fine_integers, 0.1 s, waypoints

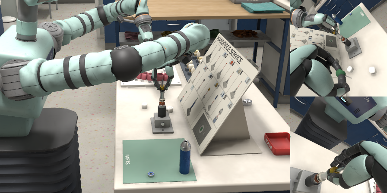R 497 -83 147, 0 0 -100, -91 42 0, 11, tips 13 28 104, 20 50 105, 5 52 105. L 455 129 185, 0 0 -100, -34 94 0, 3, tips 14 -27 90, 16 -48 92, 5 -38 54. Base. Camera 367 -1280 642, 6 91 -40, 100 -6 0
49660,-8328,14741,-16861,26497,82,1087,1328,2794,10395,1979,5047,10535,490,5237,10532,45510,12896,18467,-5438,30911,-38,346,1427,-2686,9008,1569,-4803,9155,543,-3781,5405,0,0,0

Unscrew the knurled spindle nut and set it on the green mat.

49718,-8159,14736,-26769,16317,26,0,1334,4089,9996,1876,4429,10327,489,4629,10226,45532,12983,18448,-5550,30869,-116,66,1426,-2991,8904,1603,-4371,8922,539,-3683,5539,0,-2,0
